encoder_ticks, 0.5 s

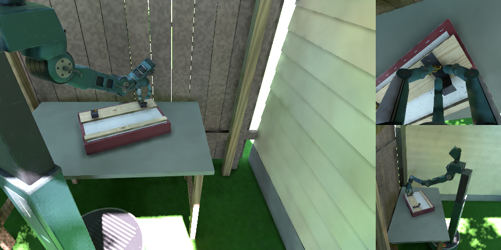R joints -4 50 49 38 -88 108, 640 104 127, 0 -1 -100, -20 -98 1, 27, tips 0 -22 153, 18 11 152, -19 11 153. Torso joints 689. Base. Camera -319 -678 819, 73 35 -59, 46 -89 5
2003,2617,2609,2478,1051,3274,27,0,-22,153,18,11,152,-19,11,153,689,0,0,2048

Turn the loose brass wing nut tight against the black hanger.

1988,2762,2311,2437,909,2714,27,0,-22,153,18,11,152,-20,11,153,689,0,0,2048
